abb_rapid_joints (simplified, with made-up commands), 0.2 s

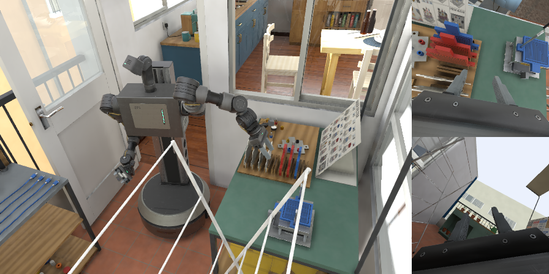R joints -33 -4 0 108 -21 47 116, 344 -174 712, 81 19 56, -31 -67 68, 50. L joints 132 -1 101 119 37 4 36, 364 659 967, 14 55 -83, 97 -24 0, 58. Torso joints 552. Base. Camera 1454 572 1862, -79 -16 -59, -15 99 -6
T_ROB_R: MoveAbsJ [-33.3,-3.6,0.1,108.2,-21.2,47.2,115.6], v10, fine, tool0;
T_ROB_R: g_MoveTo 50.2;
T_ROB_L: MoveAbsJ [131.9,-0.9,100.7,119.2,36.6,4.5,35.9], v10, fine, tool0;
T_ROB_L: g_MoveTo 57.6;
Set_torso [551.9];
Set_base [0.0,0.0,0.0];

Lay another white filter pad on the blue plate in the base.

T_ROB_R: MoveAbsJ [-33.3,-3.6,0.1,108.3,-21.2,47.1,115.6], v10, fine, tool0;
T_ROB_L: MoveAbsJ [136.6,4.8,98.2,114.8,40.7,16.6,32.2], v150, fine, tool0;
